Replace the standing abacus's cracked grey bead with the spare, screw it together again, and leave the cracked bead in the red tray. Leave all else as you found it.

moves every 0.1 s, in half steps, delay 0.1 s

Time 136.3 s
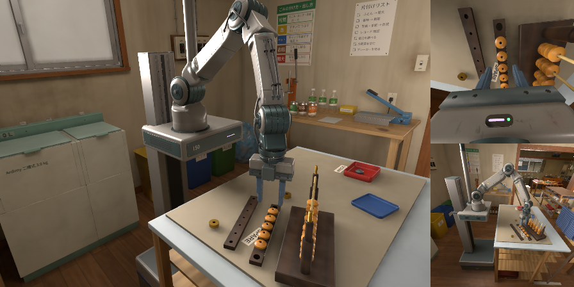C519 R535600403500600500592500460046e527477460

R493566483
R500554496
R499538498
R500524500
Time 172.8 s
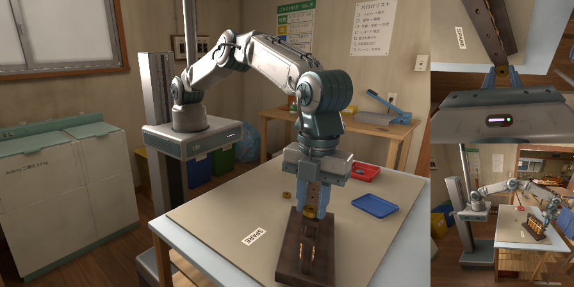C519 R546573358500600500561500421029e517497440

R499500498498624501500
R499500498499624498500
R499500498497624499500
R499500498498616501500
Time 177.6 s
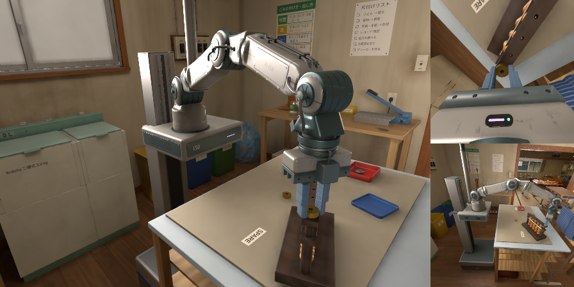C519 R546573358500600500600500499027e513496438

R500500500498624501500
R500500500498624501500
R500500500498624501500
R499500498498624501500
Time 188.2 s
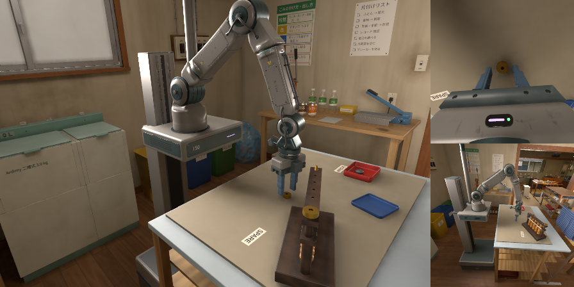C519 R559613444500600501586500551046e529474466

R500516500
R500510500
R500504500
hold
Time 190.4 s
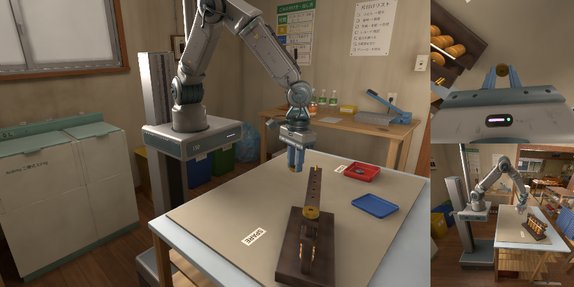C519 R562583433500600500446500584027e503463458

R508452463500392500500
R509452460500394500500
R509454460500394500500
R511456459500394500500
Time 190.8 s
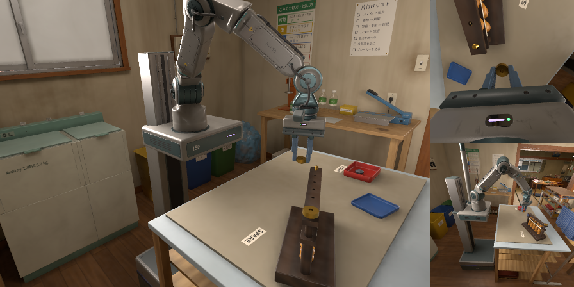C519 R564573425500600500402500522027e495465452

R511458455500398500500
R511464455500408500500
R510478457500436500500
R509492464500464500500
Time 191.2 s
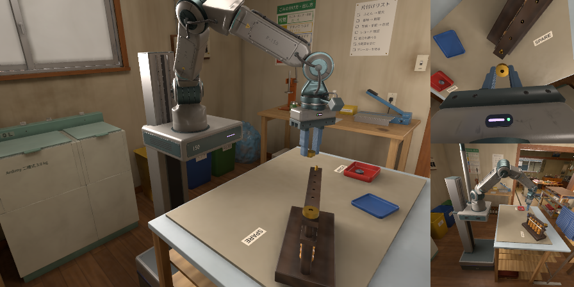C519 R566566416500600500408500460027e491470446

R506504478500484500500
R502508492
R500508500
hold
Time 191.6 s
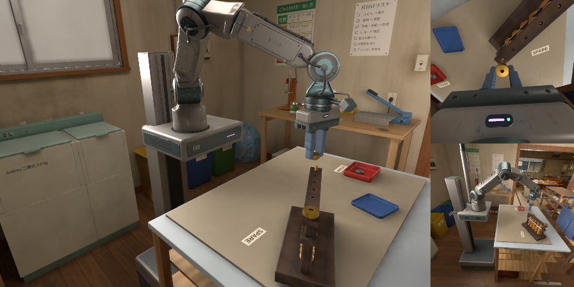C519 R567567413500600500411500454027e492473444

R500502500
hold
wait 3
R504504491
R506510483
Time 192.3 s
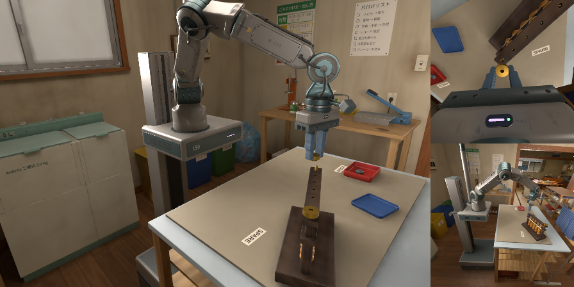C519 R567567413500600500411500454027e492473444

R507518484
R504522491
R502522499
R500518500
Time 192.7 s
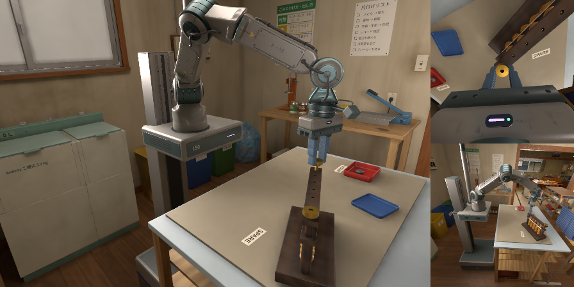C519 R568571410500600500411500454027e494477442

R500512500
hold
hold
R500504500500550500500
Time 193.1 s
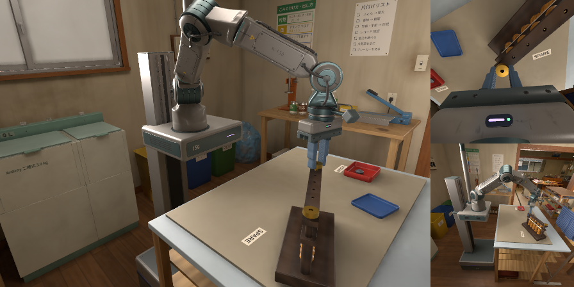C519 R568572410500600500411500454027e494477441

R500502500500600500500e517484518
R500502500500622500500
R500502500500624500500
R500502500498626501500
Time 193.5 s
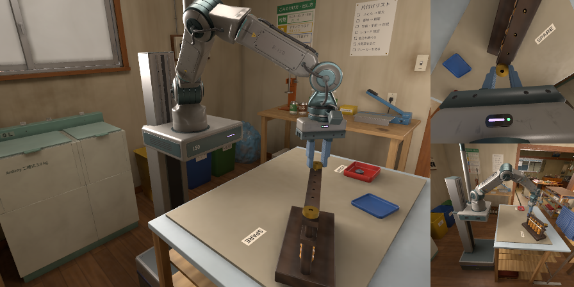C519 R568572410500600500400500508027e497474445

R500502500498624501500
R500502500500624500500
R498502501499624498500
R498502501498624501500
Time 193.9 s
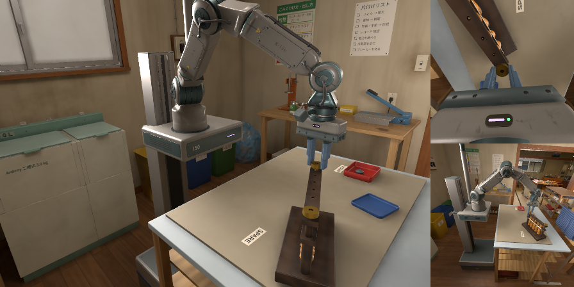C519 R568572410500600500454500589027e504469452

R498502501500624500500
R498502501500624500500e525490523
R498502501500624500500
R499502503500624500500
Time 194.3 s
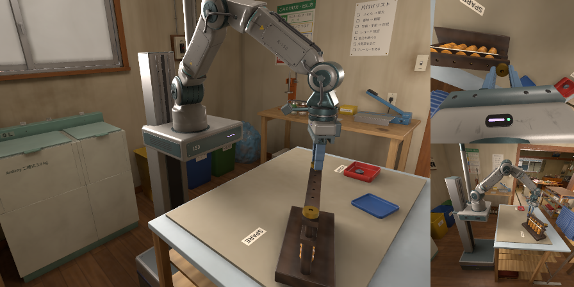C519 R568572410500600500541500591027e510467457

R499502503500624500500
R499502503500624500500
R499502503500624500500
R499502503500624500500
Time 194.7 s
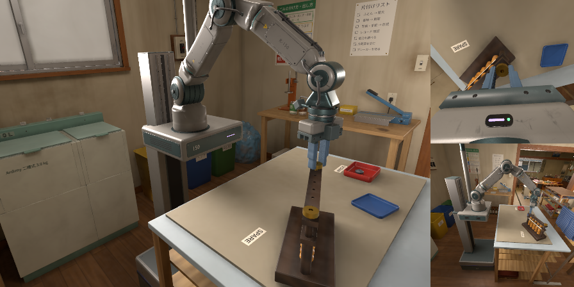C519 R568572410500600500597500524027e516466463

R499502503500624500500
R499502503500624500500
R499502503500624500500e525502523
R499502503500624500500
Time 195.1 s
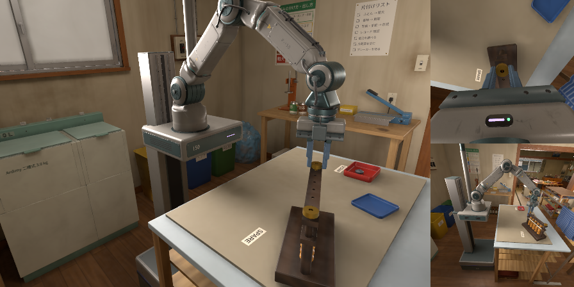C519 R568572410500600500579500439027e522466468

R499502503500624500500
R499502503500624500500
R499502503500616500500
R501502502500574500500
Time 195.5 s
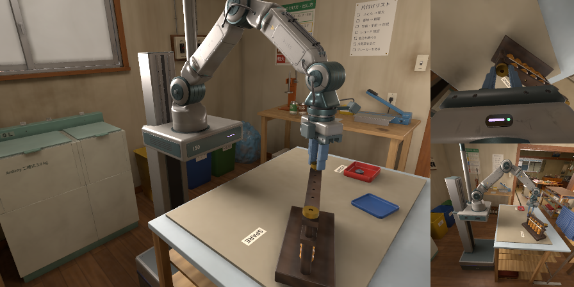C519 R568572410500600500502500400027e528467473

hold
R501500502500504500500
hold
hold
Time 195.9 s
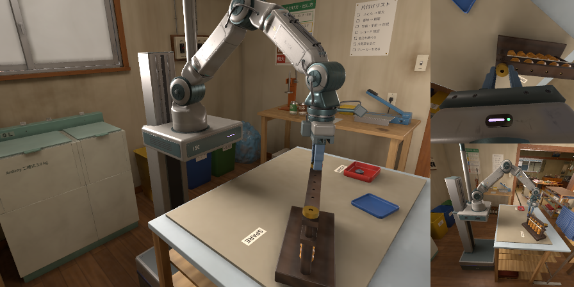C519 R568572410500600500480500402027e529467474

R501502502500450500512
R501502502500400500500
R501502502500376500500
R499498498500374500500
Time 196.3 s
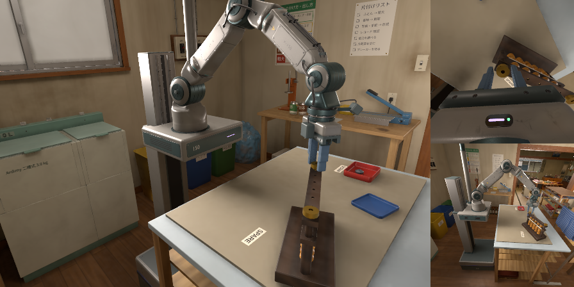C519 R568573410500600500525500403039e527467472

R499498498500376500500
R499498498500376500500
R500500500500376500500e465496472
R500500500500376500500
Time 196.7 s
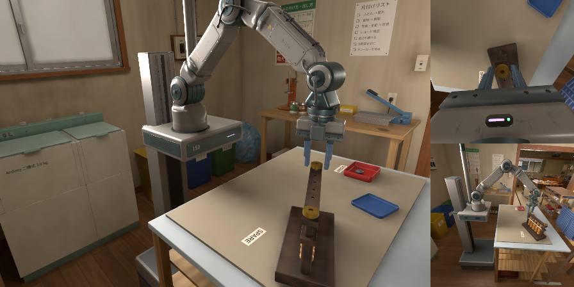C519 R568573410500600500596500470039e519465465

R499500498500376500500
R500500500500376500500
R498500501501378502500
R498500501501378502500
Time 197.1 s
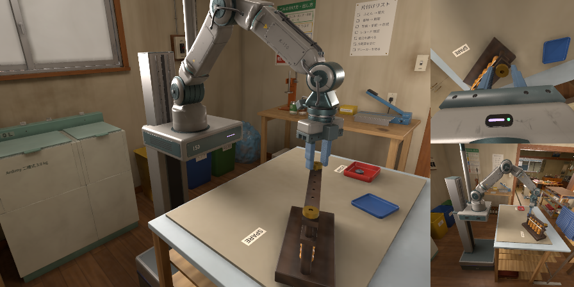C519 R568573410500600500588500547039e514466461

R500500500500376500500
R500500500500376500500
R500500500500376500500
R499500498500376500500e467514468
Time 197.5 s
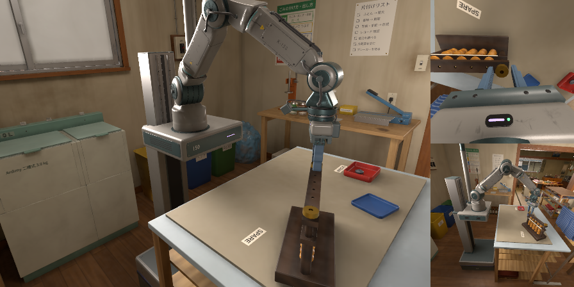C519 R568573410500600500507500600039e507467455

R499500498501376502500
R499498498501378502500
R501500502500378500500
R501500502500376500500
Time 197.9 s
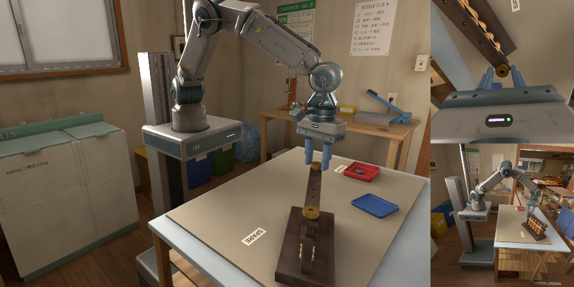C519 R568572410500600500427500568039e501471449

R498500501500376500500
R500500500500376500500
R500500500501376502500e471528470
R500500500501392502472
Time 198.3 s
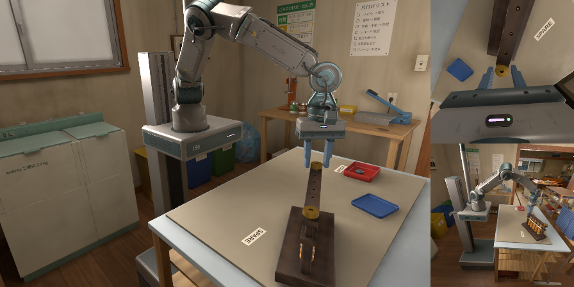C519 R568572410500600500401500485039e495475443

R499500498500476500500
R500500500499568498500
R500500500499616498500
R498500501500624500500
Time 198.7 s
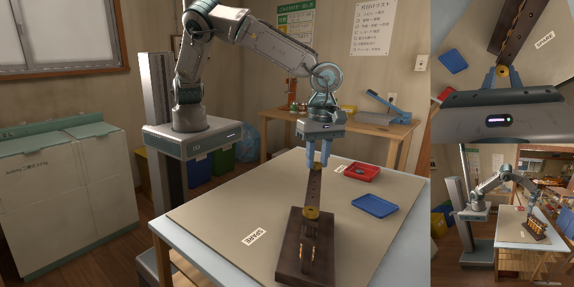C519 R568572410500600500400500497029e495475443

R498500501500624500500
R498500501499626498500
R498500501499626498500
R498500501499624498500
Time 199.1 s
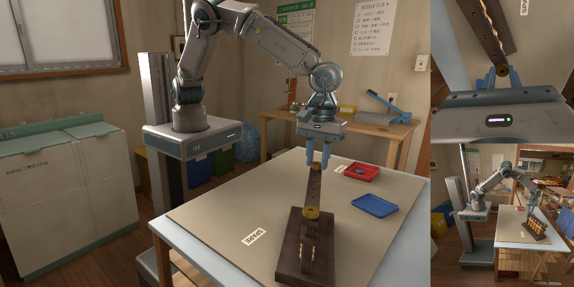C519 R568572410500600500445500584029e503470451

R498500501500624500500e525488523
R498500501500624500500
R498500501500624500500
R498500501498624501500
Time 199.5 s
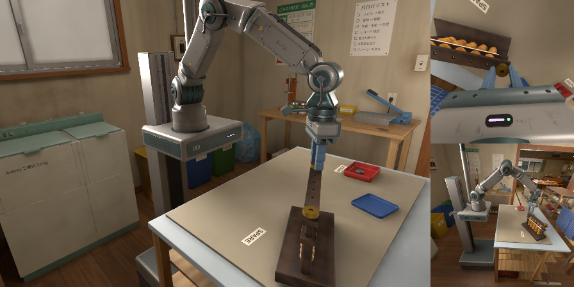C519 R568573410500600500531500595029e508467456

R498500501498624501500
R498500501500624500500
R498500501500624500500
R498500501500624500500
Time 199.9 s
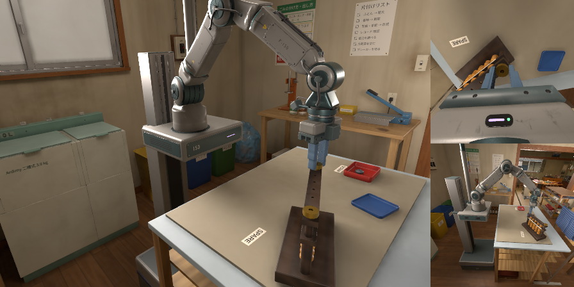C519 R568573410500600500594500535029e514466461

R498500501500624500500
R498500501500624500500
R498500501500624500500e525500523
R498500501500624500500
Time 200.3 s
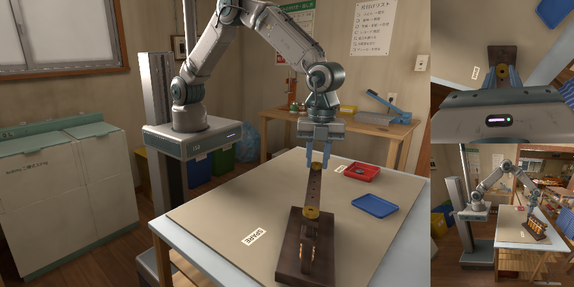C519 R568573410500600500586500448029e520466467

R498500501500624500500
R498500501500624500500
R498500501500624500500
R498500501500614500500
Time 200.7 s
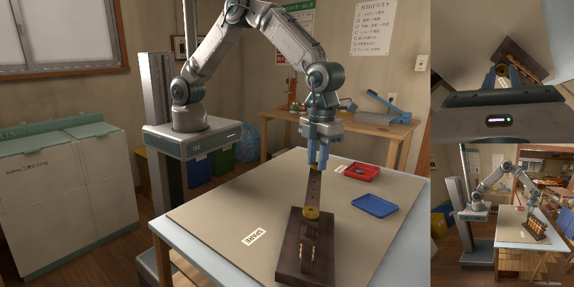C519 R568573410500600500513500401029e527467472

R498500501498574501500
hold
R498500501500504500500
hold
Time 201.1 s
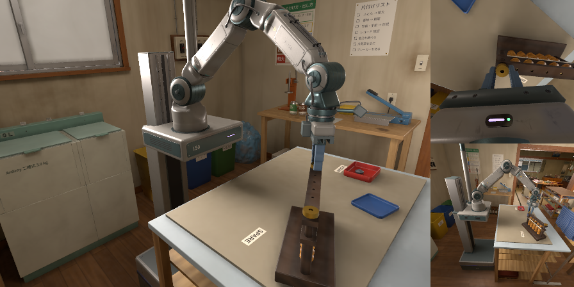C519 R568573410500600500480500402029e529467474

R498500501500490500510
R498500501500450500500
R498500501501404502500
R499498498500380500500
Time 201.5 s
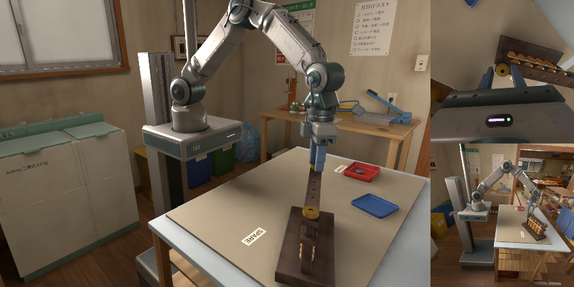C519 R567573410500600500514500401039e527467472

R502498499500376500500
R500498500500376500500e465494472
R500500500500376500500
R499500498500376500500
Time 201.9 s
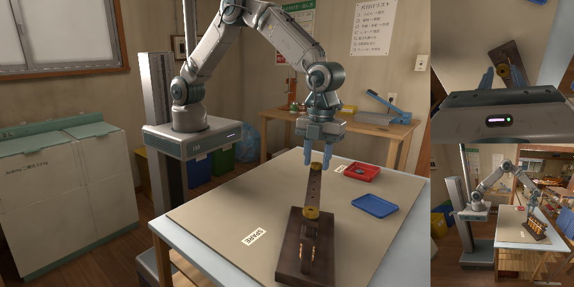C519 R567573410500600500586500449039e520465466

R500500500500376500500
R501500502500376500500
R500500500501376502500
R500500500501376502500
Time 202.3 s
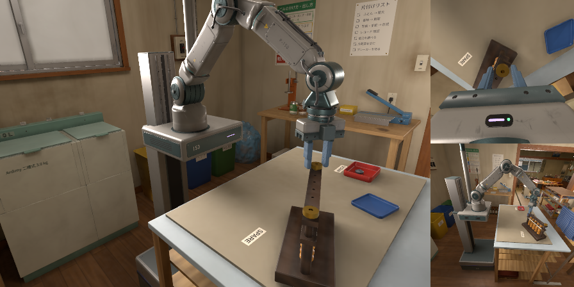C519 R567573410500600500593500536039e514466461

R500500500500376500500
R500500500500376500500
R500500500500378500500e467510468
R500500500501378502500
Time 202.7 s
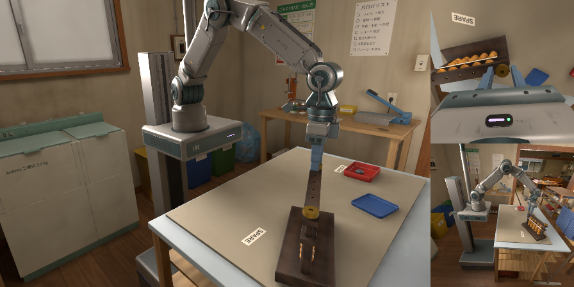C519 R568573410500600500530500596039e508467456

R499500498501376502500
R500500500500376500500
R500500500500376500500
R498502501501376502500
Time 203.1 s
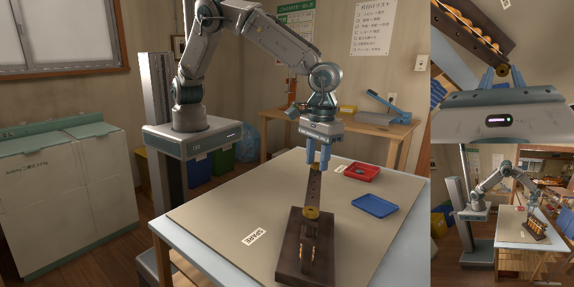C519 R568573410500600500444500583039e502470450

R500500500501376502500
R501500502500378500500
R500500500500378500500
R500500500501376502500e470528469
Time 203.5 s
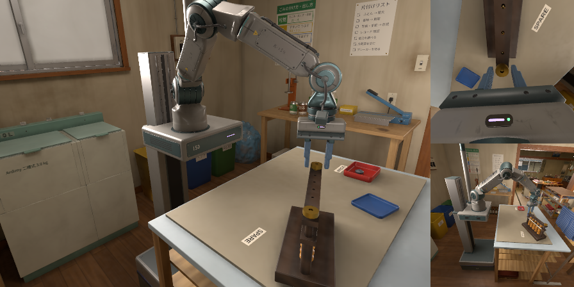C519 R568573410500600499400500508039e497474445

R502500499501392502472
R499500498502476499500
R498500501499566498500
R498500501500614500500
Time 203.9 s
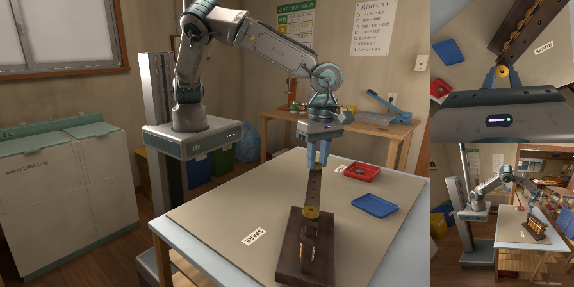C519 R568573410500600500401500485027e495475443

R498500501500626500500
R498500501499628498500
R498500501500626500500
R498500501500626500500
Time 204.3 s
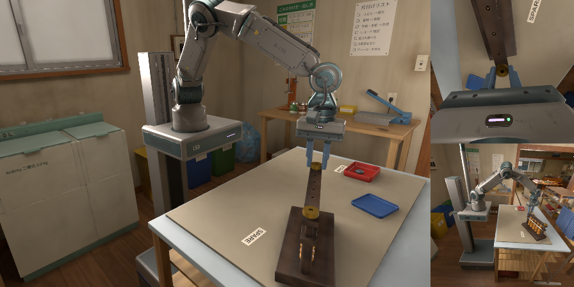C519 R568573410500600500427500569027e501471449

R498500501499626498500
R500500500499624498500
R500500500500624500500e526490524
R498500501498624501500
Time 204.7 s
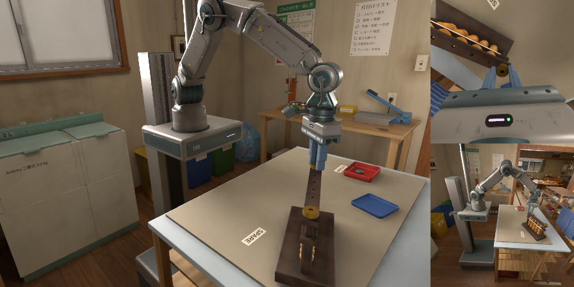C519 R568573410500600500509500600027e507468454

R498500501498624501500
R498500501500624500500
R498500501500624500500
R498500501500624500500
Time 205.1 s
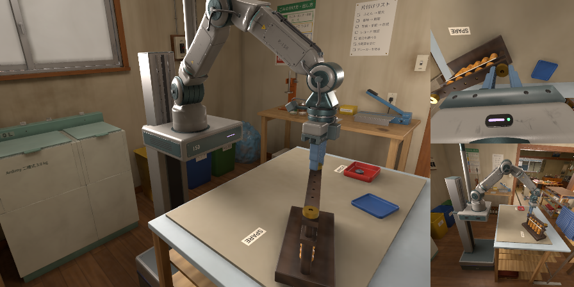C519 R568573410500600500583500555027e513466460

R498500501500624500500
R498500501500624500500
R497500499500624500500
R497500499500624500500e526500522
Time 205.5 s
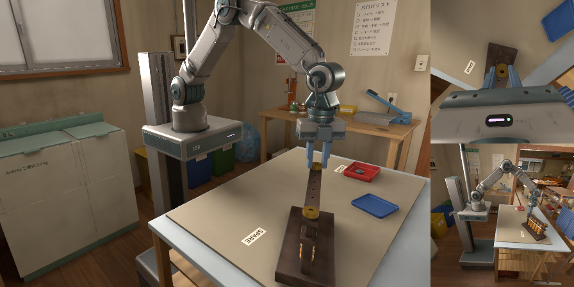C519 R568573410500600500595500469027e519466465

R497500499500624500500
R497500499500624500500
R498500501498624501500
R498500501498624501500
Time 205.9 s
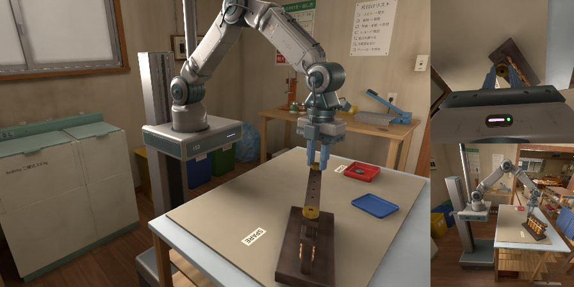C519 R568573410500600500535500406027e525466470

R498500501500616500500
R497500499500574500500
R497500499500528500500
hold
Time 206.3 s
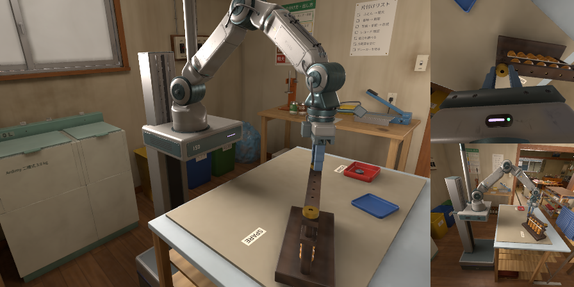C519 R568573410500600500480500402027e529467474

hold
R498500501500450500512
R498500501500400500500
R497500499500376500500e465492472
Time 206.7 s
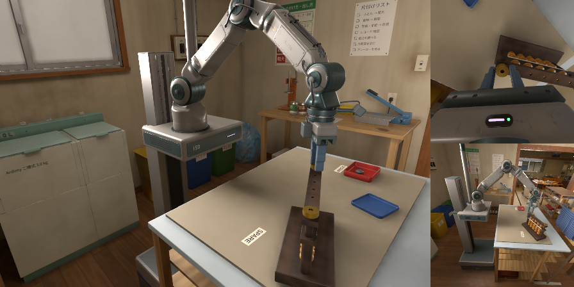C519 R567573410500600500514500401039e527467472

R500500500498376501500
R502498499500376500500
R501498502500376500500
R499500498500376500500
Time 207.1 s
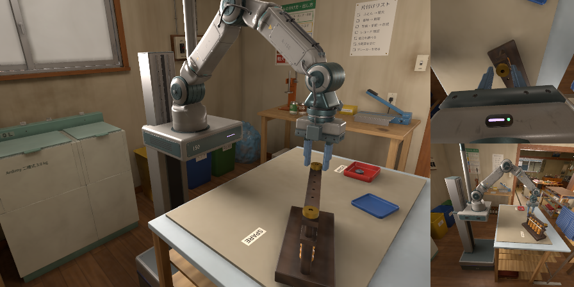C519 R568573410500600500586500450039e520465466

R500502500501376502500
R500500500501376502500
R500500500500376500500
R500500500500378500500e465504472
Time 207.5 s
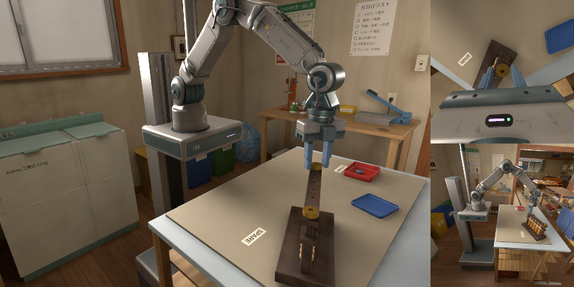C519 R568573410500600500593500537039e515466461

R500500500500378500500
R500500500501376502500
R500500500501376502500
R500500500500376500500
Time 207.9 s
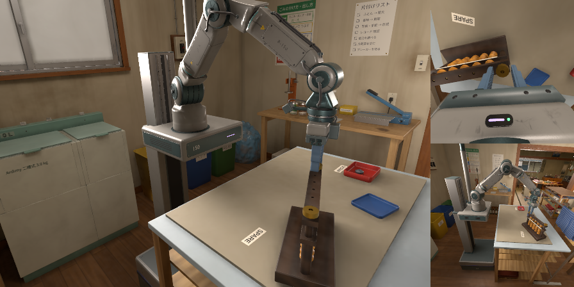C519 R568573410500600500530500596039e508467456

R500500500500376500500
R498500501500376500500
R500500500501376502500
R500500500501376502500
